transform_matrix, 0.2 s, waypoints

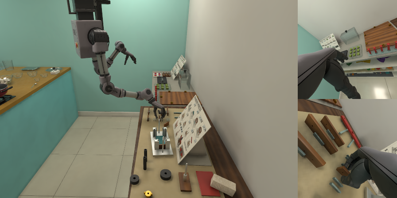R 419 -399 37, -14 -31 -94, 90 -43 0, 26, tips 15 26 124, 22 67 125, 5 67 126, -11 40 66, -27 38 59. L 450 280 335, 0 0 -100, -100 0 0, 96, tips 15 12 123, 26 -105 124, 5 -106 125, -16 -106 122, -40 -102 103. Base. Camera -254 -1506 788, 42 81 -41, 89 -46 0
right matrix: 0.402 0.905 -0.141 0.419 0.851 -0.426 -0.306 -0.399 -0.337 0.003 -0.942 0.037; gripper: 0.026; thumb: 0.015 0.026 0.124; index: 0.022 0.067 0.125; middle: 0.005 0.067 0.126; ring: -0.011 0.040 0.066; little: -0.027 0.038 0.059
left matrix: 0.000 -1.000 0.000 0.450 -1.000 0.000 0.000 0.280 0.000 0.000 -1.000 0.335; gripper: 0.096; thumb: 0.015 0.012 0.123; index: 0.026 -0.105 0.124; middle: 0.005 -0.106 0.125; ring: -0.016 -0.106 0.122; little: -0.040 -0.102 0.103
base: 0.000 0.000 0.000

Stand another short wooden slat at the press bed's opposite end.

right gripper: 0.020; thumb: 0.015 0.030 0.124; index: 0.022 0.063 0.125; middle: 0.005 0.061 0.126; ring: -0.012 0.040 0.065; little: -0.027 0.037 0.059
